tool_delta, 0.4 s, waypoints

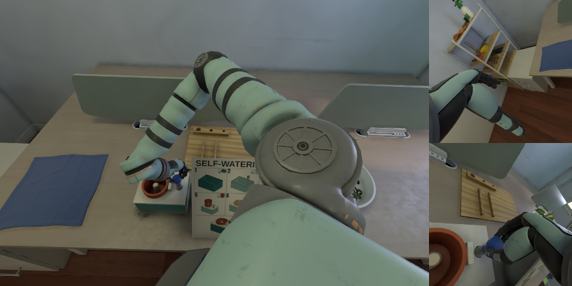R -113 580 349, 0 100 0, 73 0 69, 22, tips 14 20 104, 17 55 105, 3 54 105. L -546 90 -186, 0 100 0, 80 0 -59, 81, tips 13 10 103, 18 -89 104, 3 -90 105. Base. Head -54 48. Camera 1482, 2 75 66, 100 -3 0

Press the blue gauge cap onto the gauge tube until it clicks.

R500499503498504500485t502528489i500481493m501491496 L500500500 B500500500 E501500
